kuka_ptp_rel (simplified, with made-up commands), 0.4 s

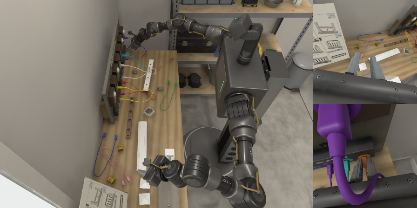R joints 82 43 -119 43 -17 13 -74, 761 -537 861, 67 6 -74, 9 -100 0, 12. L joints 149 87 -116 102 -76 16 -93, 486 546 1177, 64 -30 -70, -42 -91 0, 26. Torso joints 735. Base. Camera 398 878 2101, 6 -58 -81, -100 -9 0

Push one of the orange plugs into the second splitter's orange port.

R: PTP_REL {A1 1.11, A2 -2.64, A3 -1.79, A4 -4.35, A5 -4.18, A6 3.98, A7 0.23}
R: GRIP(0.0)
L: PTP_REL {A1 0.08, A2 0.09, A3 0.10, A4 0.01, A5 -0.21, A6 -0.01, A7 -0.08}
SET_base({forward 0.2, left 0.0, turn_left 0.06})
